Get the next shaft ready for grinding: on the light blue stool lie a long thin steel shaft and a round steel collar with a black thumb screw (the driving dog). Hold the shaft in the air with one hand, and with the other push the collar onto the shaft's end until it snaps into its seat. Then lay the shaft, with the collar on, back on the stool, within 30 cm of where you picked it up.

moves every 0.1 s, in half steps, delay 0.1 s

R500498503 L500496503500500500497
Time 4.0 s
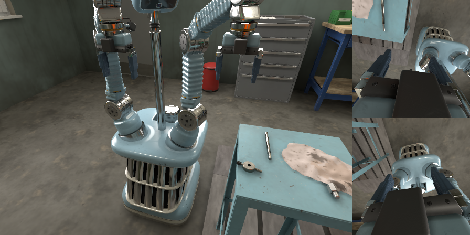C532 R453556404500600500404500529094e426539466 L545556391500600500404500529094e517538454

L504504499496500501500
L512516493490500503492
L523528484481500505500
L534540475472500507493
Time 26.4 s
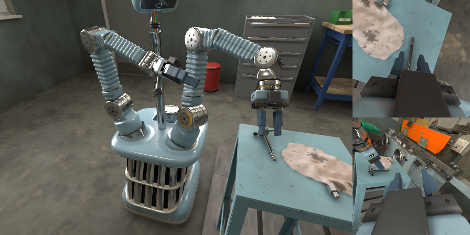C532 R511554387562500422437441450050e410539478 L569589367495577436400500509041e524540467

L504424559500502500516
L504426561e477504522
L504432559500500500507
L502448547
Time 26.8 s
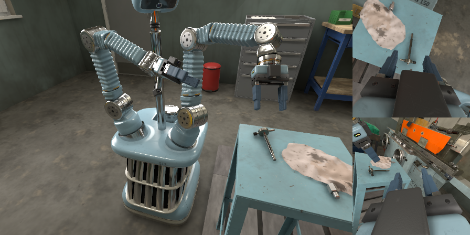C532 R511554387563500422437441450050e410539478 L570575377494577436400500509064e519541472

L501464533
R498496501 L500480516
L499492506
hold
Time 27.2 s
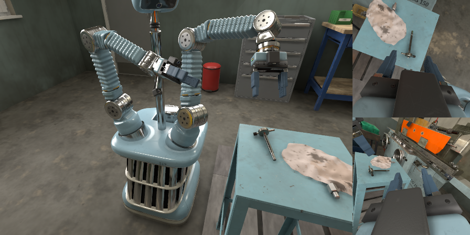C532 R511554387562500422437441450050e410539478 L571567384495577436400500509070e517542475

hold
hold
hold
hold
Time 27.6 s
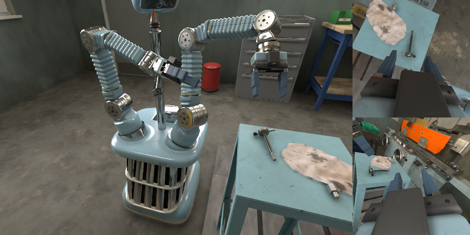C532 R511554387562500422437441450050e410539478 L571567384495577436400500509070e517542475

hold
hold
hold
hold
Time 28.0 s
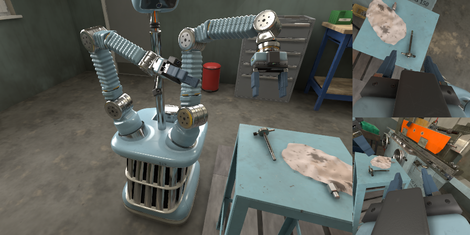C532 R511554387562500422437441450050e410539478 L571567384495577436400500509070e517542475

done
